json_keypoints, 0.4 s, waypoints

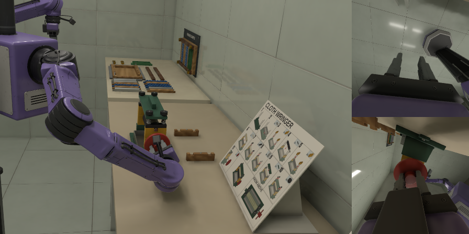R 282 -481 97, 71 71 -1, -61 61 -50, 31. L 479 300 302, 0 0 -100, -68 -74 0, 43. Base. Camera -672 -1145 605, 80 51 -32, 56 -83 8
{"right": {"points": [196.9, -565.8, 97.6, 297.5, -496.6, 109.3, 266.4, -465.6, 84.0]}, "left": {"points": [478.9, 300.1, 422.2, 457.7, 276.5, 302.2, 500.6, 323.1, 302.2]}, "base": [0.0, 0.0, 0.000]}

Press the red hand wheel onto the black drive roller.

{"right": {"points": [208.5, -554.1, 97.8, 299.7, -475.6, 102.2, 287.4, -463.3, 92.1]}, "left": {"points": [478.8, 300.3, 422.1, 457.7, 276.7, 302.1, 500.6, 323.2, 302.1]}, "base": [-0.2, 0.0, -0.002]}
